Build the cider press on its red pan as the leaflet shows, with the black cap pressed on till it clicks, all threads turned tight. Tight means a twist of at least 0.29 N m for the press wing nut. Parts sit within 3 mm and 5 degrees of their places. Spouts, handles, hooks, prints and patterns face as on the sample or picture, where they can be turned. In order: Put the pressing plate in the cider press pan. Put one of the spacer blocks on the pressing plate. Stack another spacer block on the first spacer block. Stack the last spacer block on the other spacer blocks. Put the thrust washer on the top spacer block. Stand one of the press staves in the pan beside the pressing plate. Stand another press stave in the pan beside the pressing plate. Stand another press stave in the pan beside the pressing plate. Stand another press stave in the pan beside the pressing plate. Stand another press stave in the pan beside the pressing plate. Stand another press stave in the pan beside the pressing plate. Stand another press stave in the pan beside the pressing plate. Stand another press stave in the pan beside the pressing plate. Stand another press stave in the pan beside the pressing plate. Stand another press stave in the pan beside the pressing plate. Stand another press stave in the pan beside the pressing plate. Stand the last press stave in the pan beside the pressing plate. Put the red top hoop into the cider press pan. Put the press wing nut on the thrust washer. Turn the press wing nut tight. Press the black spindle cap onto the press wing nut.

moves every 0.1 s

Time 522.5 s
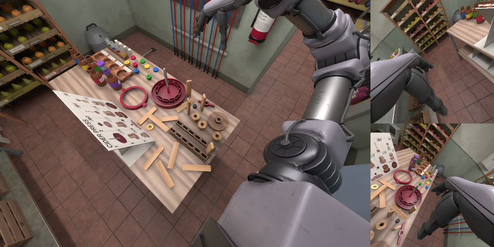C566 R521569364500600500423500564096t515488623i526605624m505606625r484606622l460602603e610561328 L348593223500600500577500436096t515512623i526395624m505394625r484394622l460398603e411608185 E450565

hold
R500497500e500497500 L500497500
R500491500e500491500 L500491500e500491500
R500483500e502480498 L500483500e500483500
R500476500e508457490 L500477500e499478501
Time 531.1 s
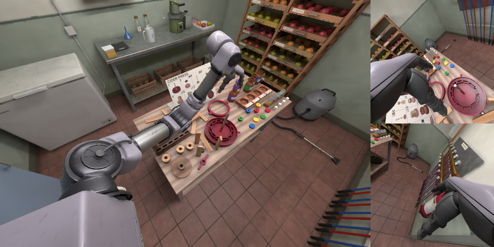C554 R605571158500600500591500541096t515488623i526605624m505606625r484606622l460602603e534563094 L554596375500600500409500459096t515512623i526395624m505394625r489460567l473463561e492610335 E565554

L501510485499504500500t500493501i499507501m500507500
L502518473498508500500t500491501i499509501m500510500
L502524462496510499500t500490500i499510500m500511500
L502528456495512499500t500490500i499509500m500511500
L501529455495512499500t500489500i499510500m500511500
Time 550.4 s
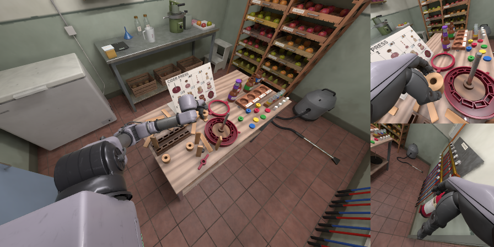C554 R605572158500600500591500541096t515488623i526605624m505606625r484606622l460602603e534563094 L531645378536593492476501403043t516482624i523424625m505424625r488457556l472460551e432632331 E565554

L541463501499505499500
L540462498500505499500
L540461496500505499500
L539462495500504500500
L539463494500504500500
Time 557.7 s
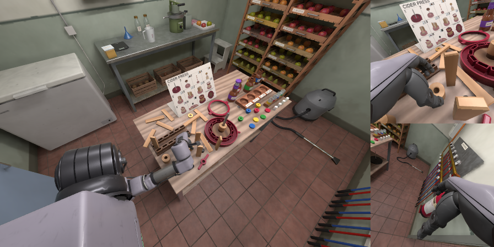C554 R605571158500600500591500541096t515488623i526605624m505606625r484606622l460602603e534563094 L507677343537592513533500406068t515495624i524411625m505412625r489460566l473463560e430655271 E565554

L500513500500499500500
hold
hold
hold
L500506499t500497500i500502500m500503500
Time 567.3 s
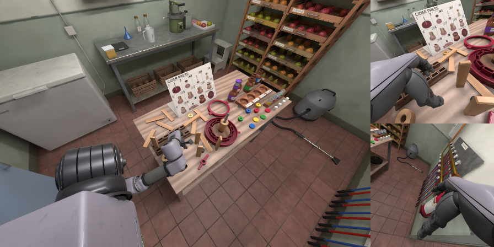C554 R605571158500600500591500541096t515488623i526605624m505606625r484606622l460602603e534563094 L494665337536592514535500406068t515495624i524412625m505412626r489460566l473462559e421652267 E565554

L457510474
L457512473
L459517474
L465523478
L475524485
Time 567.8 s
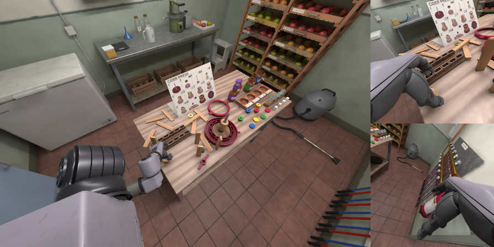C554 R605571158500600500591500541096t515488623i526605624m505606625r484606622l460602603e534563094 L472673324536592514535501406068t515495624i524412625m505412626r489460566l473462559e395634248 E565554

L487522492
L496515498
hold
hold
L500500500
hold
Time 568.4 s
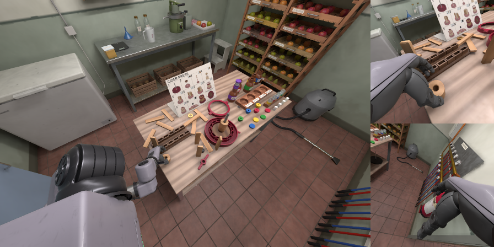C554 R605571158500600500591500541096t515488623i526605624m505606625r484606622l460602603e534563094 L469679322536592514535500406068t515495624i524412625m505412626r489460566l473462559e392630247 E565554

L500503500t500497500i500503500m500503500
L500509500t500495500i500505500m500505500
L500515500t500495500m500505500
L500519500t500495500i500505500m500505500
L500518500t500496500i500505500m500505500
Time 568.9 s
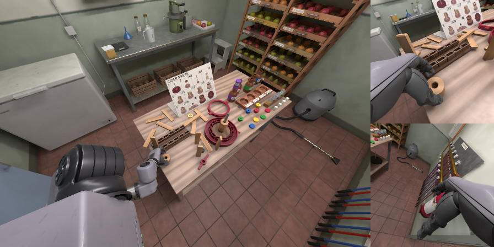C554 R605571158500600500591500541096t515488623i526605624m505606625r484606622l460602603e534563094 L469685322536592514535500406057t515489624i524417625m505417626r489460566l473462559e392630247 E565554

L500514500t500496500i500505500m500506500
L500508500t500496500i500505500m500506500
L500504500t500496500i500505500m500506500
Lt500496500i500505500m500501499
Lt499500500i500501500m500501499
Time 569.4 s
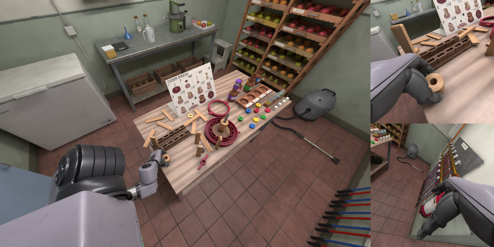C554 R605571158500600500591500541096t515488623i526605624m505606625r484606622l460602603e534563094 L469689322536592514535500406047t515486625i523424625m505424626r489460566l473462559e392631248 E565554

Lt501484498i500506499m500508498r500500499l500500499
Lt502469492i499514497m500516495r500500497l500500497
Lt504458486i498520495m500520493
Lt504460487m500520493r500500497l500500498
L500494500t504460486i498522494m500523492r500500497l500500498
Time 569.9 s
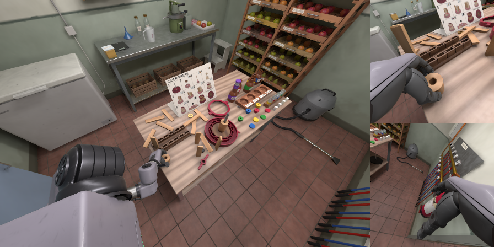C554 R605571158500600500591500541096t515488623i526605624m505606625r484606622l460602603e534563094 L469689322536592514535500406043t515483624i523425625m505424625r489460563l473462556e392631248 E565554

L500485500l500500498
L505474502500501500500r500500497l500500498
L515464505499504500500
L526461509499505500500i498521495r500499497l500499498
L535466512499505500500
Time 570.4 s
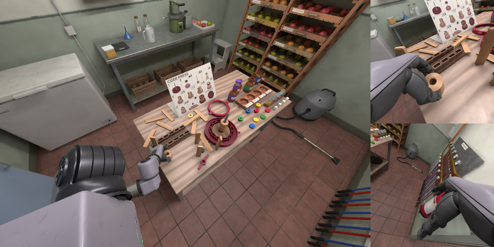C554 R605572158500600500591500541096t515488623i526605624m505606625r484606622l460602603e534563094 L475675324537592511531500405043t515483624i523425625m505425625r489460558l473462554e396635249 E565554

L541470514499505500500
L543472516499505500500m500522493r500499499l500499498
L543473517499505500500
L543474519500505500500
L543475520500506500500r500499499l500499500
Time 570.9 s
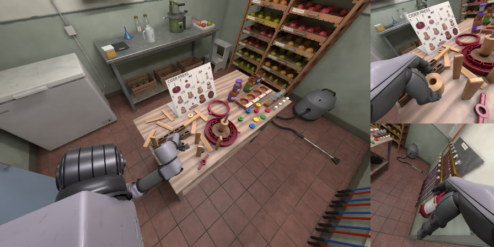C554 R605571158500600500591500541096t515488623i526605624m505606625r484606622l460602603e534563094 L498659332538592506521498402043t515483624i523425625m505424625r488458557l472461551e425653263 E565554

L542476520499506500500
L542476522499505500500
L541476523500506500500
L541476524501506499500
L541476525501506499500
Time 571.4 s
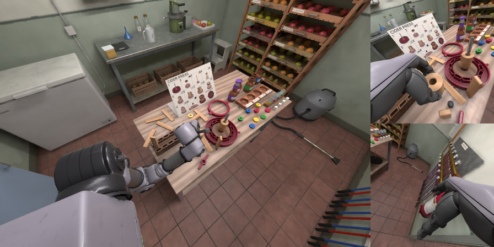C554 R605571158500600500591500541096t515488623i526605624m505606625r484606622l460602603e534563094 L521646344538592502510497401043t515483624i523425625m505424625r488457556l472460551e453655286 E565554

L540477525501506500500
L540478526501506500500
L541478527501506499500
L540478528501506499500
L539479528501506500500
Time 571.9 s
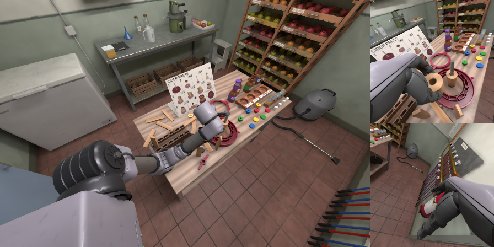C554 R605571158500600500591500541096t515488623i526605624m505606625r484606622l460602603e534563094 L543634358538592498499498400043t515483624i523425625m505424625r488457556l472460551e474647303 E565554

L539480528501506500500
L539485528501506499500
L538493529501507499500
L531503523501507499500
L515512511501505499500
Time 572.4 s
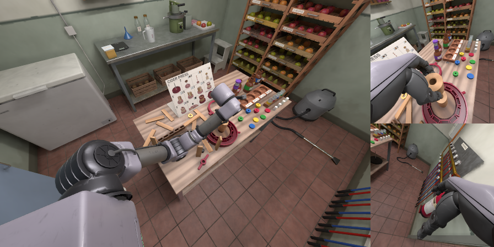C554 R605571158500600500591500541096t515488623i526605624m505606625r484606622l460602603e534563094 L563628372538592494486499401043t515483624i523425625m505424625r488457556l472460551e489635313 E565554

L504514503501503499500
L500509500
Lt505460486
hold
hold
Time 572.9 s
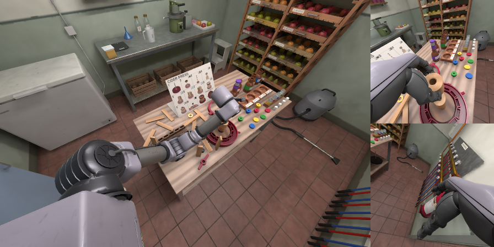C554 R605571158500600500591500541096t515488623i526605624m505606625r484606622l460602603e534563094 L564632373539592494483500401043t515483624i523425625m505424625r488457556l472460551e487636313 E565554

L501502500500500502500
L501504500501500503500
L501507500
L500510500
L500512500
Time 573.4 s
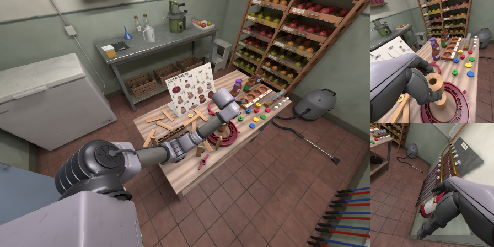C554 R605571158500600500591500541096t515488623i526605624m505606625r484606622l460602603e534563094 L564636373536593495483501401043t515483624i523425625m505424625r488457556l472460551e488637311 E565554

L500516500
L500524500
L500531500
L500533500
L500531500
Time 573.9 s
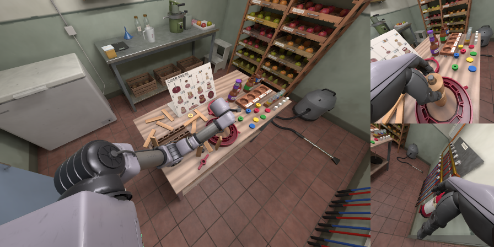C554 R605571158500600500591500541096t515488623i526605624m505606625r484606622l460602603e534563094 L564650373536593494483500401043t515483624i523425625m505425625r488457556l472460551e483641308 E565554

L500522500
L499513500
L500506500
hold
hold
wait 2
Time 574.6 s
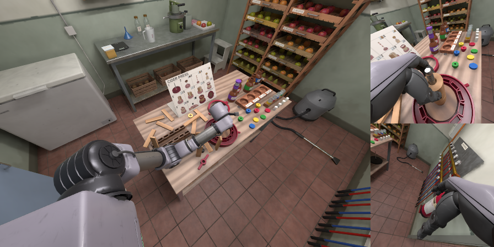C554 R605571158500600500591500541096t515488623i526605624m505606625r484606622l460602603e534563094 L564655373536593495483501401043t515483624i523425625m505425625r488457556l472460551e481643307 E565554

hold
Lt502478495i499511498m500512497
Lt500499500i500501500m500501500
Lt500501500i500499500m500499500
hold
Lt500499500i500499500m500499500
Lt500499500i500499500m500499500
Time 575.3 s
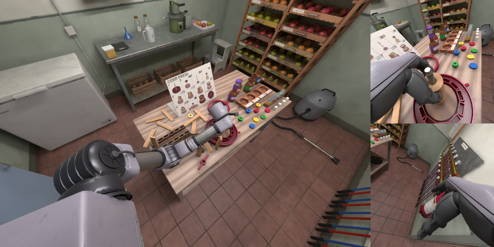C554 R605571158500600500591500541096t515488623i526605624m505606625r484606622l460602603e534563094 L564656373536593494483501401048t515486624i523423625m505423626r488457556l472460551e481643307 E565554

Lt500504500i500495500m500495500
Lt500507500i501492500m500491500r500502505l500501504
Lt500509500i501490500m500490500r500501505
Lt500505500i501494500m500495500r500500506l500501505
Lt500501500i500498500m500499500r500501505l500501504
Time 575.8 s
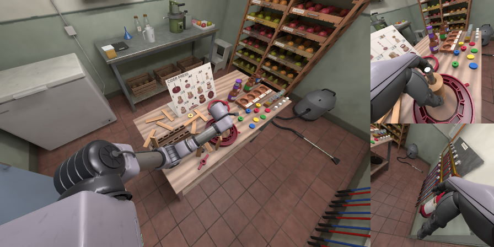C554 R605571158500600500591500541096t515488623i526605624m505606625r484606622l460602603e534563094 L564656373536593494483501401066t515494624i524413625m505413626r488458562l473461556e481643307 E565554

Li500501500r500501505l500501504
Lr500501503
hold
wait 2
L498496500
L495490501
